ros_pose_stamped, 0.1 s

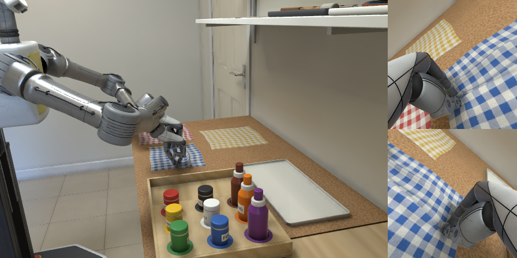R 604 -125 17, 3 -1 -100, 100 -6 3, 0, tips 17 43 133, 18 60 134, 7 47 73, -11 45 67. L 639 67 16, 2 0 -100, -100 6 -2, 0, tips 17 -42 134, 18 -57 134, 7 -48 68, -11 -46 60. Base. Camera 375 -1354 568, 23 92 -32, 97 -26 -4
right_pose: {position: {x: 0.6036, y: -0.1249, z: 0.0169}, orientation: {x: 0.728, y: 0.686, z: 0.007, w: 0.012}}
right_gripper: {position: 0.0000}
right_thumb: {thumb_x: 0.0174, thumb_y: 0.0428, thumb_z: 0.1326}
right_index: {index_x: 0.0175, index_y: 0.0597, index_z: 0.1345}
right_middle: {middle_x: 0.0070, middle_y: 0.0475, middle_z: 0.0727}
right_ring: {ring_x: -0.0108, ring_y: 0.0451, ring_z: 0.0668}
left_pose: {position: {x: 0.6389, y: 0.0667, z: 0.0159}, orientation: {x: -0.684, y: 0.730, z: -0.006, w: 0.007}}
left_gripper: {position: 0.0000}
left_thumb: {thumb_x: 0.0173, thumb_y: -0.0424, thumb_z: 0.1335}
left_index: {index_x: 0.0182, index_y: -0.0575, index_z: 0.1344}
left_middle: {middle_x: 0.0069, middle_y: -0.0485, middle_z: 0.0677}
left_ring: {ring_x: -0.0109, ring_y: -0.0462, ring_z: 0.0603}
base: {forward: 0.0000, left: 0.0000, turn_left: 0.000}

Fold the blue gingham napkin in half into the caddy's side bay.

right_pose: {position: {x: 0.6068, y: -0.1253, z: 0.0179}, orientation: {x: 0.728, y: 0.686, z: 0.008, w: 0.012}}
right_gripper: {position: 0.0061}
right_thumb: {thumb_x: 0.0154, thumb_y: 0.0328, thumb_z: 0.1346}
right_index: {index_x: 0.0166, index_y: 0.0677, index_z: 0.1355}
right_middle: {middle_x: 0.0070, middle_y: 0.0475, middle_z: 0.0757}
right_ring: {ring_x: -0.0108, ring_y: 0.0431, ring_z: 0.0708}
left_pose: {position: {x: 0.6391, y: 0.0669, z: 0.0153}, orientation: {x: -0.684, y: 0.730, z: -0.005, w: 0.006}}
left_thumb: {thumb_x: 0.0202, thumb_y: -0.0710, thumb_z: 0.1195}
left_index: {index_x: 0.0232, index_y: -0.0302, index_z: 0.1193}
left_middle: {middle_x: 0.0068, middle_y: -0.0484, middle_z: 0.0675}
left_ring: {ring_x: -0.0109, ring_y: -0.0463, ring_z: 0.0602}
base: {forward: -0.0001, left: 0.0001, turn_left: 0.000}
